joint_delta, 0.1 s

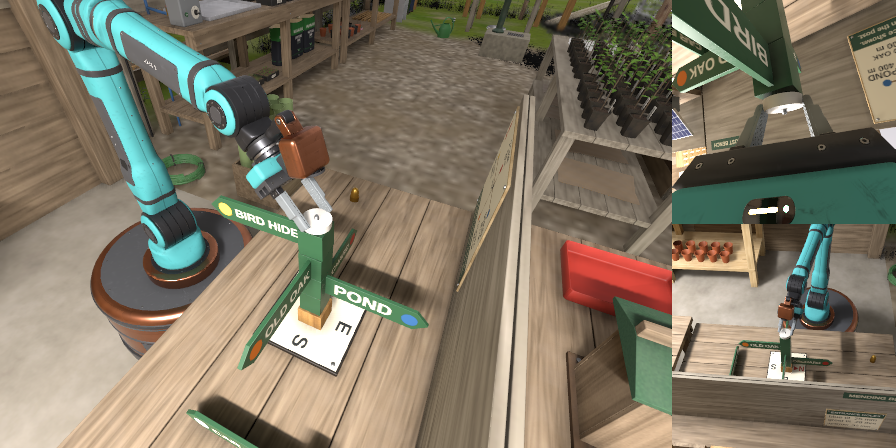R joints -3 -12 111 0 31 0, 703 39 324, 76 5 -65, -5 100 1, 49. Camera 1012 -281 712, -46 57 -68, 75 66 5

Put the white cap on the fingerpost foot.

R500500505500495500490
